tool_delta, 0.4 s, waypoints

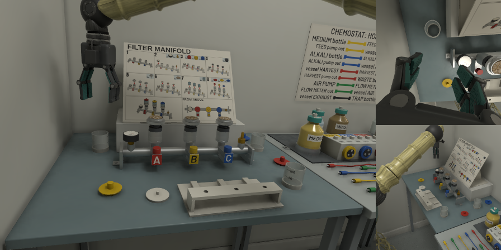R -251 146 708, 0 100 0, 99 0 -13, 74. Camera 362, 2 29 96, 100 -8 0

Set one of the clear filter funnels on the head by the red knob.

R575457499501500566500
